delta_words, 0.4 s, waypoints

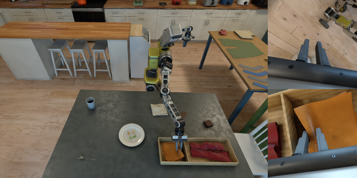R 338 1176 582, -1 84 -54, -100 0 1, 20. L 624 947 1815, -14 98 -15, -87 -19 -45, 18. Base. Camera 1210, -1 68 73, 100 1 0

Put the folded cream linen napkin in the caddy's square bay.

R right 12 up 4 tipaway 0 L left 1 away 1 tipaway 0 B500500500
